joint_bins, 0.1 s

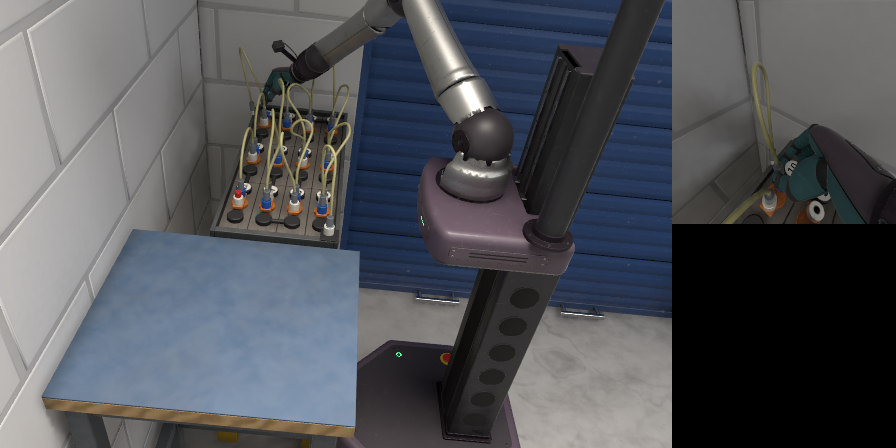R joints 59 59 11 73 57 6 -29, 553 -516 76, 50 17 -85, 31 -95 0, 2, tips 16 35 124, 16 59 125, 7 45 63, -10 43 56, -22 42 51. Torso joints 717. Base. Camera 344 962 792, -2 -79 -61, -100 -5 9

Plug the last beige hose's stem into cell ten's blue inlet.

126 128 126 128 128 127 129 0 128 128 128 128 128 128 128 128 128 128 128 128 128 128 128 128 128 128 128
